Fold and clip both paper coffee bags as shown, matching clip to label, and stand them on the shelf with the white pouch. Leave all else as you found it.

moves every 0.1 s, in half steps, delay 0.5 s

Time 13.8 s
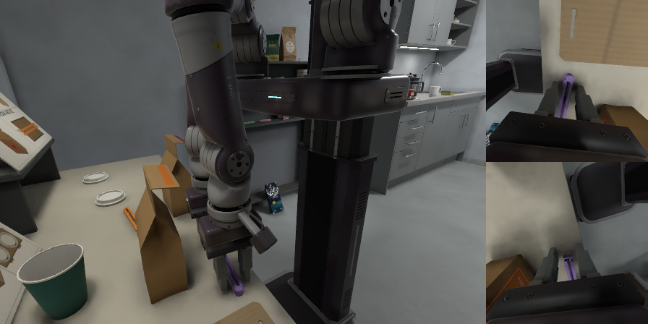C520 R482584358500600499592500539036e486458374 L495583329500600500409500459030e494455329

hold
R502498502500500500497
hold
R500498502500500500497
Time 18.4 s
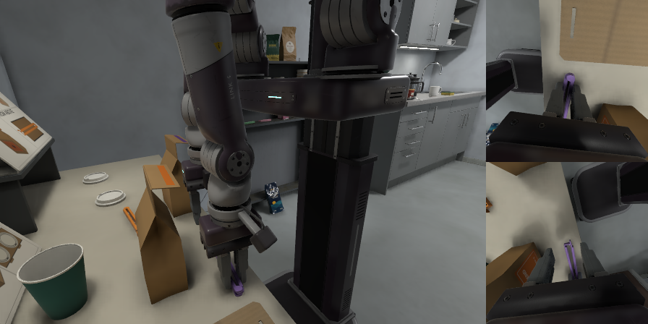C520 R481568358500600500592501539050e487443378 L494583329500600500409500459018e494455329

R500416504 L502392502
R500416502 L502390502
R500416502 L501392506502496498500
R495416507 L498396514500484498500
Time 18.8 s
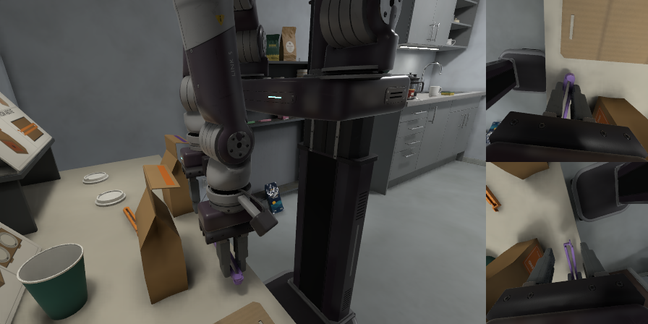C520 R481555358500600499592501539050e488432383 L494568329499600499409499459018e497441332

R488418513502498498500 L493402525500472498500
R477426523 L490422535502458498500
R464436532500498500500 L487446543502446498500
R451452540502496500500 L484464546502440498500
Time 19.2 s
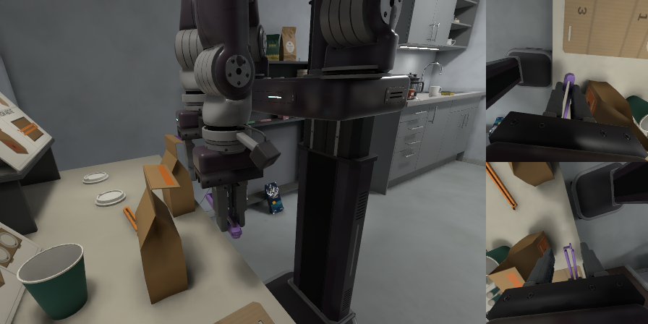C520 R481539358499600499592501539050e490418392 L494548329499600500409499459018e508419338

R440468545502494500500 L484476546502440500500
R435482548502494500500 L484488546502440500500
R435492552502494502500 L486494547502440500500
R435496554502494502500 L484496546500440500500
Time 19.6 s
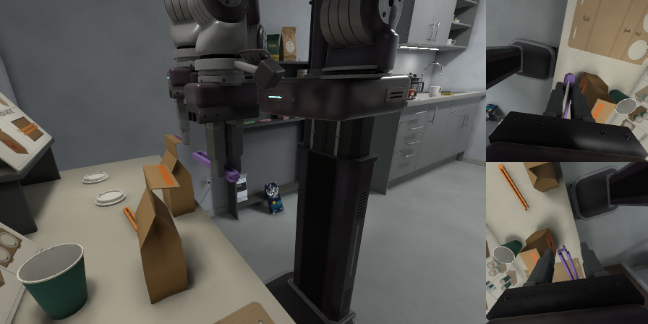C520 R477522361500600499591500540050e490407403 L493529334499600500422499437018e517406348

R435498554502494500500 L484496548502440500500
R433500554500494502500 L480498548502440500500
R433500554500494502500 L478500548502440500500
R435500554502496502500 L476500549502440500500
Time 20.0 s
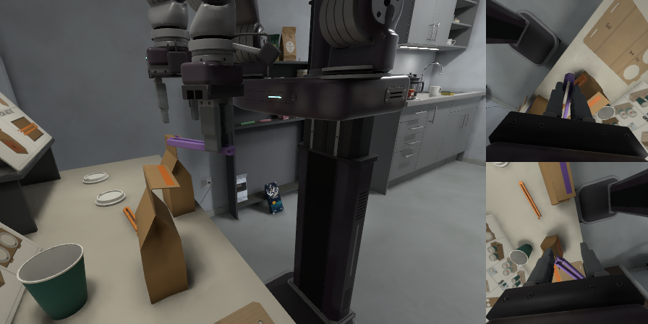C520 R462516372500600499589500545050e484404411 L488525345500600499464499407018e518404355

R435500552502496502497 L472498549502438500500
R435504552502494502500 L467498550502438500500
R435508554502494502500 L467498552502440500500
R435514552502494502500 L463498552502440502500
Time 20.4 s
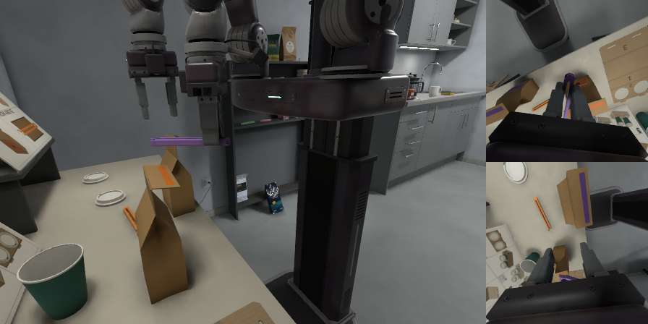C520 R450516383501600499588500548050e477404417 L485524354500600499503499400018e515404360

R435518550502494502500 L459498551502440502500
R437524551502494502500 L455500553502440500500
R439530549502494502500 L451500554502440500500
R440536547 L447498554502440502500
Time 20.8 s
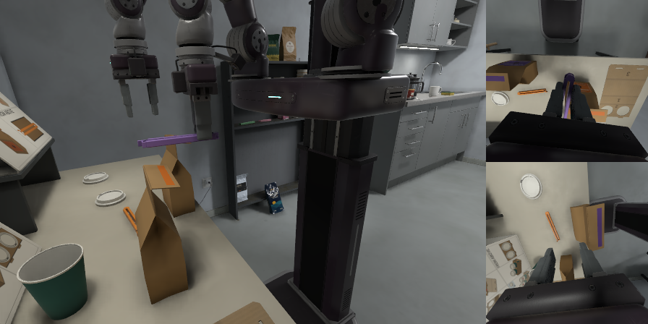C520 R436517394501600499585499552047e470406421 L478524364501600499547499412018e512406366

R442538545502496502500 L445498554502440502500
R446542546500494502500 L445498554502440500500
R446544544500494502500 L445498556500440500500
R444544543502496502500 L443498555500440502500
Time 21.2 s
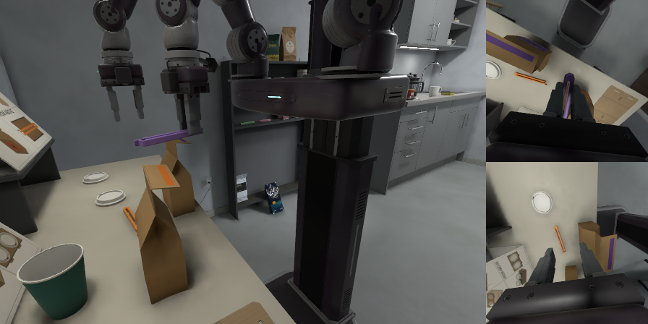C520 R420523406501600500583499556047e460411425 L467524377501600499585499447018e506409372

R444544543502496502500 L443498553502440502500
R446544544502496502500 L443500553502440502500
R448542542502496502500 L445500552502442502500
R455536537500496502500 L456504543502452502500
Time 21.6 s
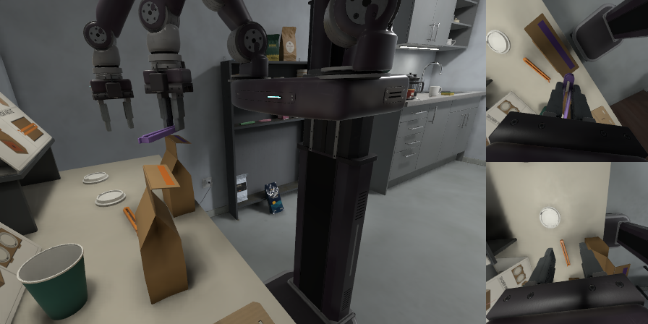C520 R409531415501600499581499559047e449419429 L456524387501600500599499484018e500415378

R466528528500496502500 L467508534502464502500
R482516516 L484504518500480502500
hold
hold
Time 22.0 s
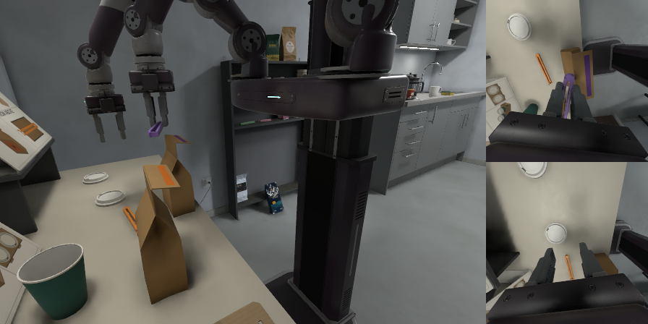C520 R395542425501600500579499562047e439430433 L441524401501600500594499535018e493423384

L504498499502500500500
hold
hold
hold
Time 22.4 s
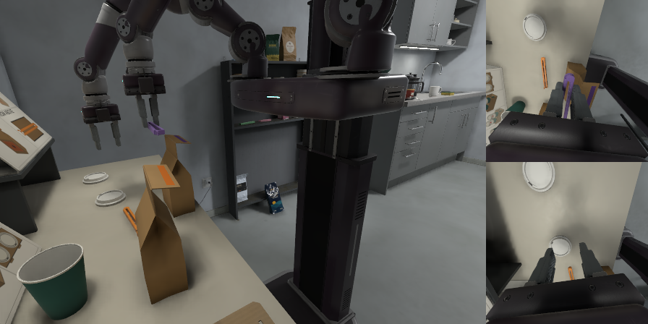C520 R390546429501600500577499563047e436436436 L436526405500600500586500551018e490427387

hold
R504496497 L504498497
hold
L504498497
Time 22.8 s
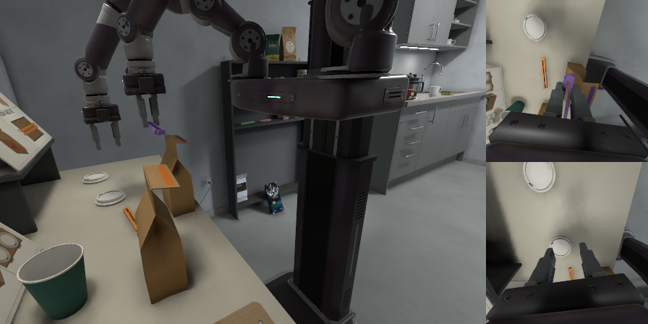C520 R391546429501600500577499563047e436436436 L436526405500600500586499551018e490427387

hold
hold
hold
L512502503502500502500
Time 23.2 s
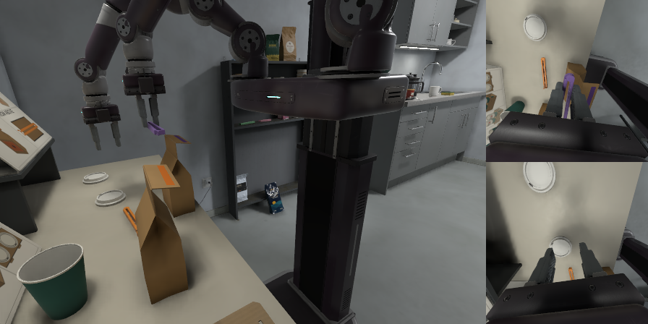C520 R391546429501600500577499563047e436435435 L436526405500600500586499551018e490427386

L521504507504500502500
R504496499 L529506510504500502500
L533510510505500505500
L531508510505500505500
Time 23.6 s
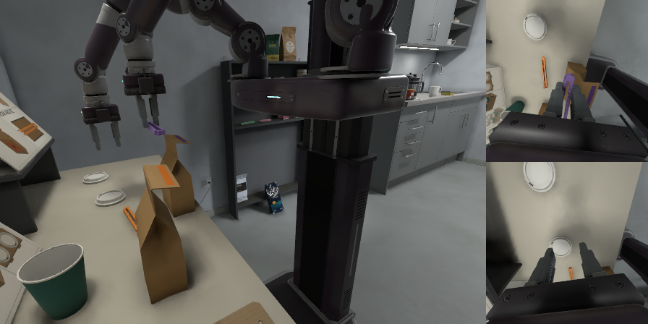C520 R391546429501600500577499563047e436435435 L436526405500600500586499551018e490427386

L525506507504500502500
L514510504
L506512501502500500500
L502512500
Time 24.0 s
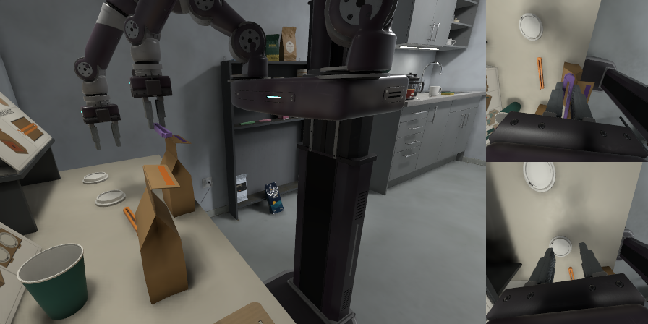C520 R391546429501600500577499563047e436435435 L442528407498600504586500551018e493424387

L502510500
L502510498
L502510498498500500500
L502512500496500498500
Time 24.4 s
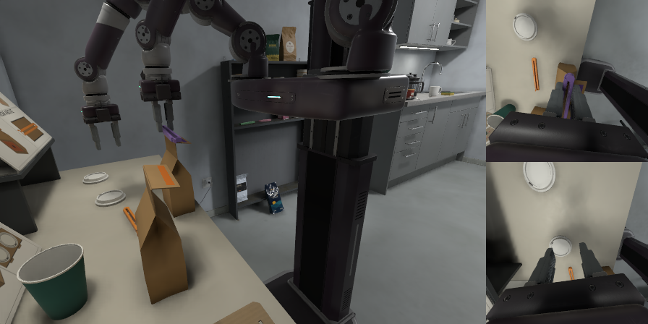C520 R391546429501600500577499563047e436435435 L445530408496600506586500551018e494424387

L502514500496500498500
L502516500494500497500
L502516498492500497500
L502518498490500497500
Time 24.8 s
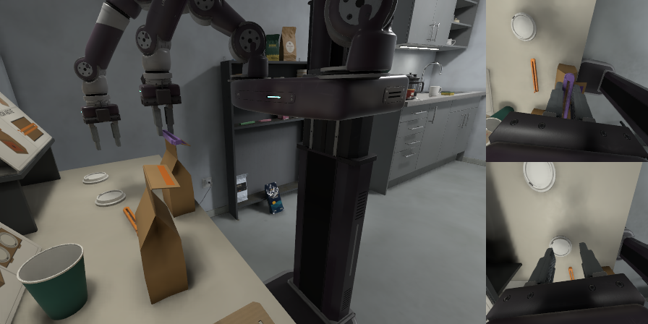C520 R391546429501600500577499563047e436435435 L445533408497600505586500551018e493426388

L502516500492500497500
L504510500
L504502499498500500500
hold
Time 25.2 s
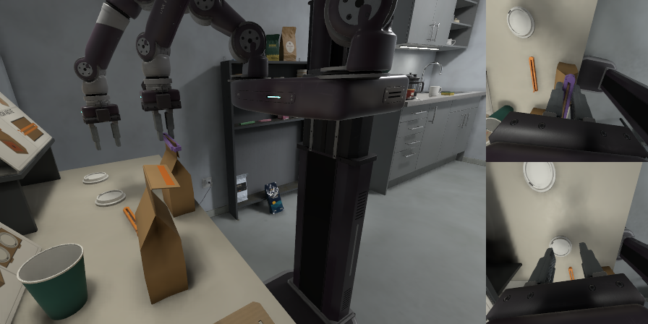C520 R391546429501600500577499563047e436435435 L444537408500600501586500551018e491429390

hold
L502498500500500500491
L502498500500500500491
L502498498500500500492
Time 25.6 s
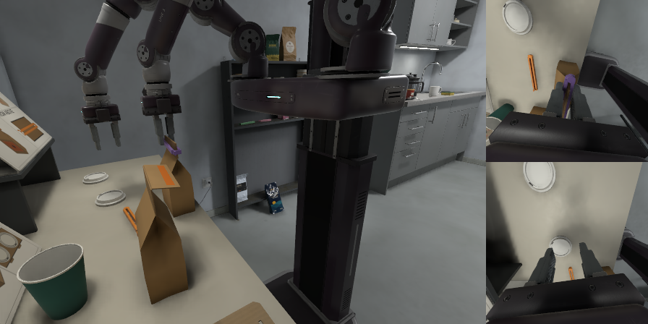C520 R391546429501600500577499563047e436435435 L445539408502600497586500551018e490432391

L502498498500500500492
L502498498500500502492
L502504500502500502500
L504512500504500502500
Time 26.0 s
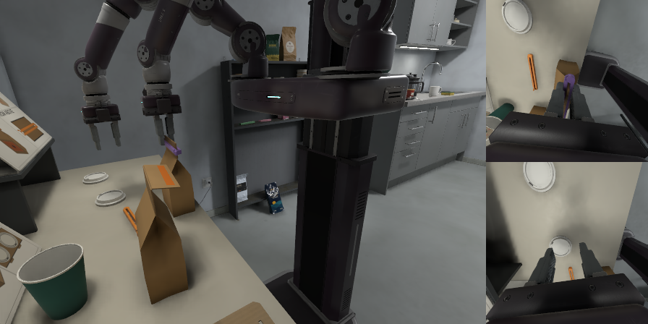C520 R391546429501600500577499563047e436435435 L445539408502600496586500551016e490432391

L502514498506500503500
L502510498
L502504498502500502500
L502500500
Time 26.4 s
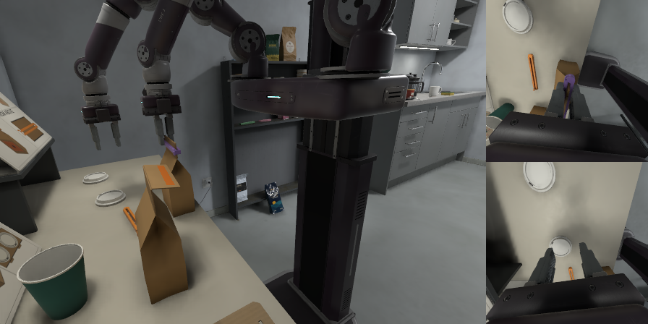C520 R391546429501600500577499563047e436435435 L444540408501600497586501551015e490432391

hold
hold
L502498498502500500510
L502498498502500500504
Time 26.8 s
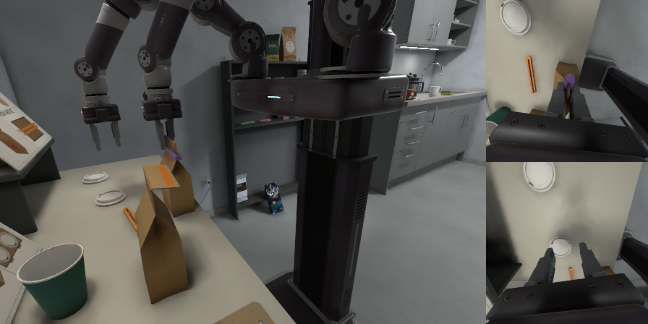C520 R391546429501600500577499563047e436435435 L445542408500600499586500551015e489433391

hold
hold
hold
hold
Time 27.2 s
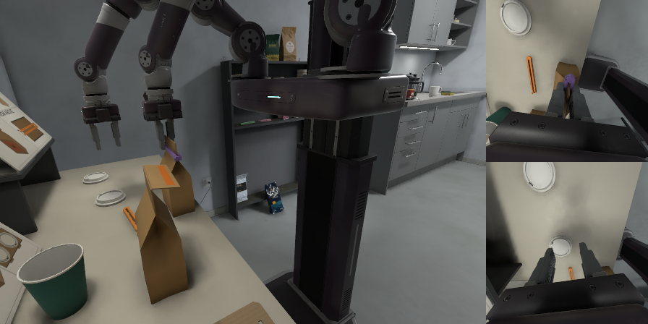C520 R391546429501600500577499563047e436435435 L444542408500600500586500551023e489433391

L504486500500500500510
L504472499500502500515
L501450492500512500500
L498436484500526500500
L495448475498542500500
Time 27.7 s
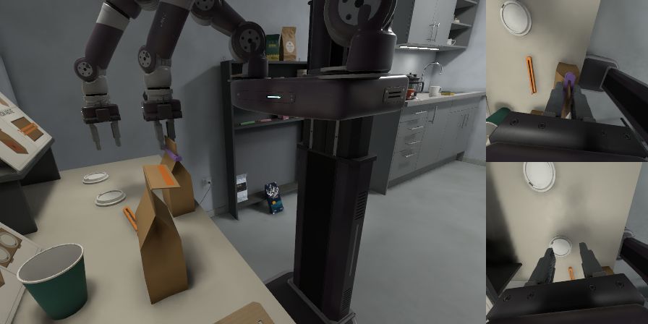C520 R391546429501600500577499563047e436435435 L444542408500600500586500551019e489433390

L492466469498552500500
L490478465500556500500
L490480465500558500503
L492482465498560500500
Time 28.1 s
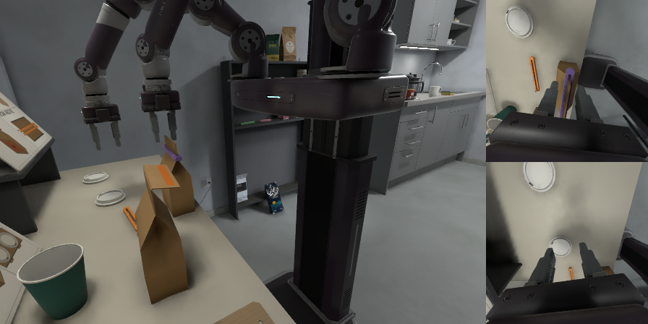C520 R391546429501600500577499563047e436435435 L444533406500600500591500542034e492427388

L492486467498560500500
L492488467500558500500
L492488465500558500500
L490490465500558500500
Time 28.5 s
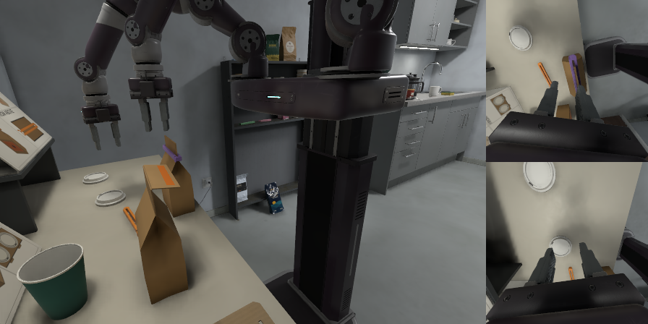C520 R391546429501600500577499563047e436435435 L441527398500600500600500495037e493423384

L490492465500558500503
L492492465498558500500
L492494465498558500500
L492496467500558500500
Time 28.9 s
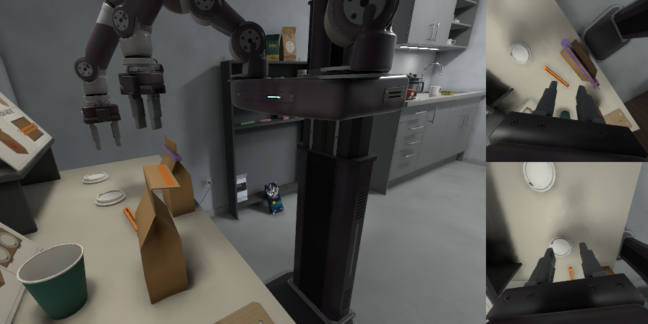C520 R391546429501600500577499563047e436435435 L439524391500600500588500452037e492422379

L490498467500558502500
L490500465500558502500
L492504465500558500503
L492508465498558500500
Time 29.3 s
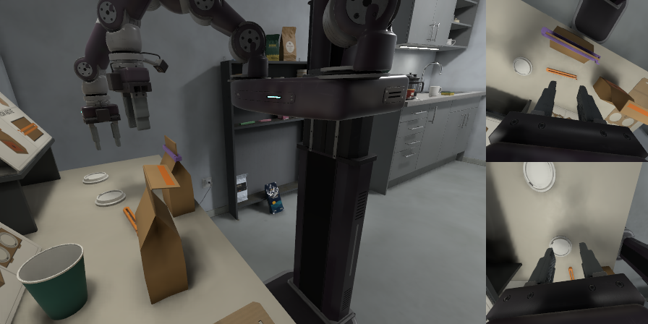C520 R391546429501600500577499563047e436435435 L436523383500600500558500419040e491422375

L492512465498558500500
L492520467500558500500
L490526465500560502500
L490534465500558502500
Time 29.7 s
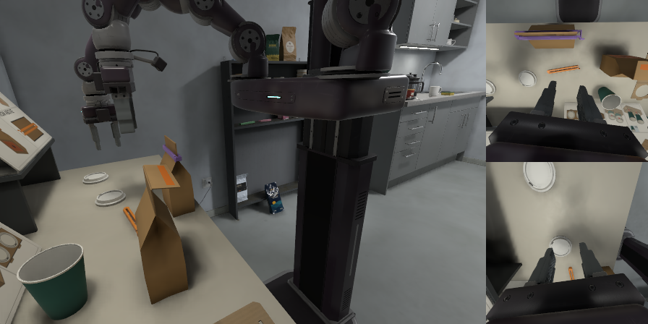C520 R391546429501600500577499563047e436435435 L434524376500600501517501401043e490424371

R504500497 L492544465500558502504
R516508482 L492558467498558502500
R529518463 L490568467498558500500
R539526444 L490576465500558500500
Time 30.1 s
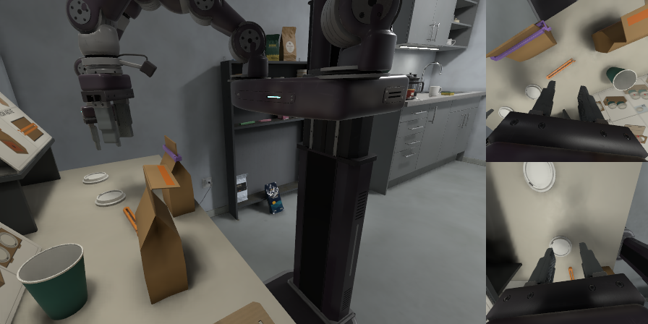C520 R391546429501600500577499563047e436435436 L431529368500600501472501404043e487428367

R549532434 L491584463500558502500
R551534432 L490588465500558502500
R551534432 L490584467500556502500
R551534432 L493572473500550504503
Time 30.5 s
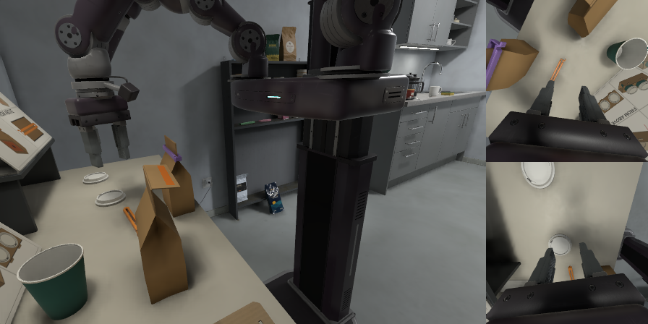C520 R394548425501600500577499563047e436436433 L429541362501600500437501422047e481437363

R553534432 L495556477500538504500
R553532432 L498530488500522502500
R551532432 L500508496
R543528443
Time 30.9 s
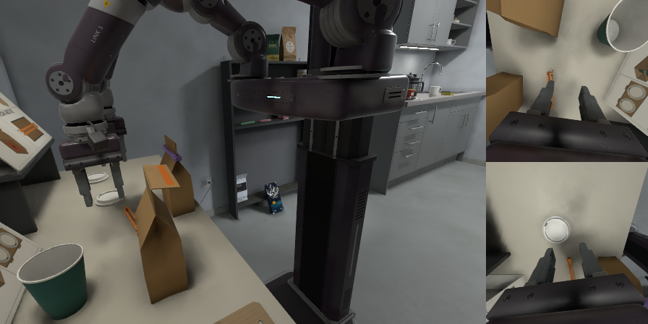C520 R404556410501600501577499563047e439439422 L426560354502600501410502457047e476454358

R534522456
R519510474
hold
hold
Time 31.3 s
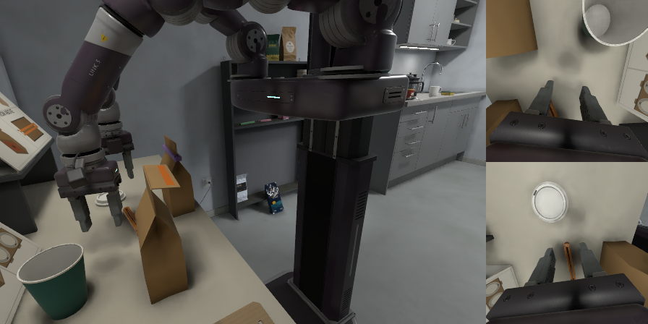C520 R416565394501600501577499563047e442444410 L425568351501600501403501474050e475462356

hold
hold
R500516500500500502491
R500534498
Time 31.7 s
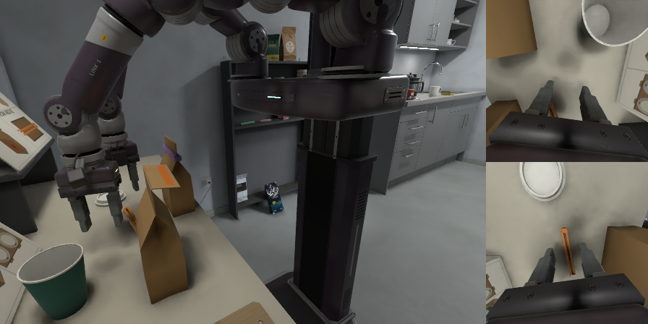C520 R419567389500600501577499563047e445446406 L425568351501600501403501474050e475461356

R500546498
R500548500498500500492
R500542500
R500534500
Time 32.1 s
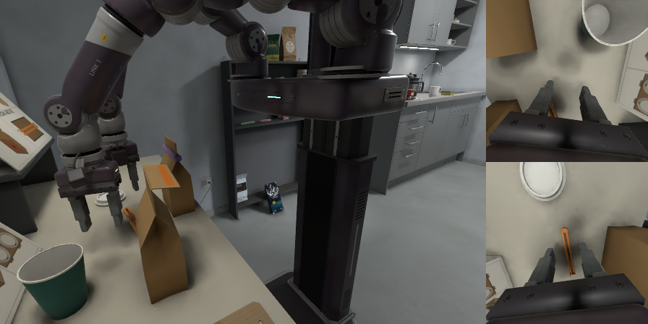C520 R419569389500600500577500563045e444448406 L425568351500600501403501474050e475461356

R502526500
R502520500
R502510498
hold
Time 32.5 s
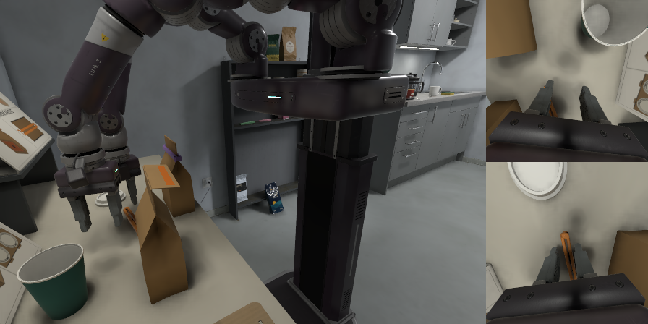C520 R418579389501600500577499563030e442457405 L425568351500600501403501474050e475461356

hold
R502496500500500502492
hold
hold
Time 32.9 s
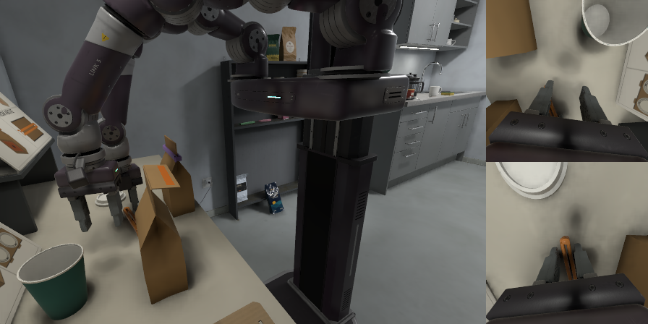C520 R418584389500600500577500563030e442462404 L425568351501600501403501474050e475461356

R502498500500500500492
hold
R502498500500500500493
hold
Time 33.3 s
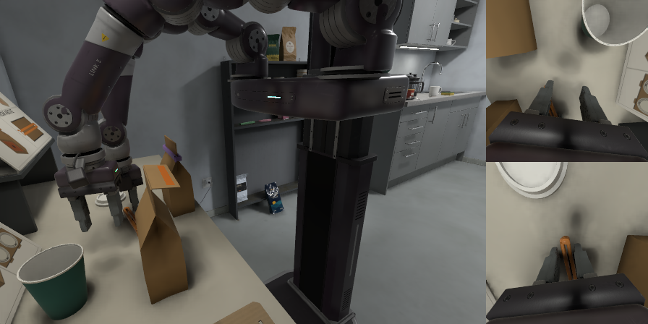C520 R418584389500600500577501563022e442461404 L425568351501600501403501474050e475461356

R502498500500500500493
hold
hold
hold
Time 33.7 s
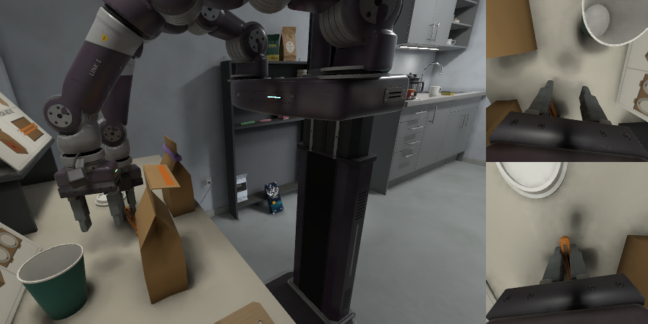C520 R418584389500600500577500563016e442461404 L425568351501600501403501474050e475461356

R502478500
R502456500500502500500
R503436494500510500500
R502434486500520500500
R502472472500536498500
R501516464500550498500
R498544466500544500500
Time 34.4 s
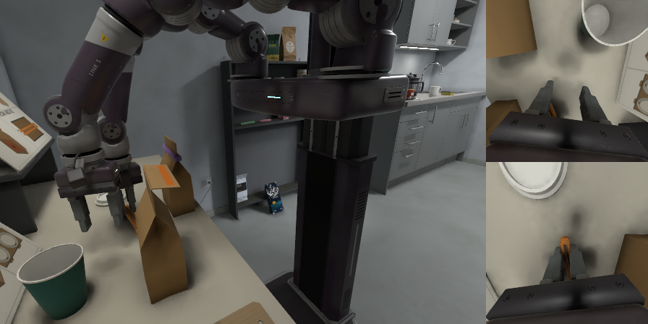C520 R418577389500600499579501562016e442457405 L425568351501600501403501474050e475461356

R499550476500532500500
R501542488498516502500
R500528496498504502500
R502514500
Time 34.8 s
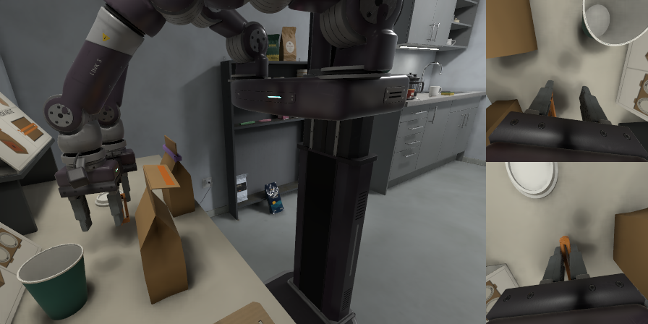C520 R418575382500600500593500537016e444453402 L425568351500600501403501474050e475461356

hold
hold
hold
R502498500500500500510
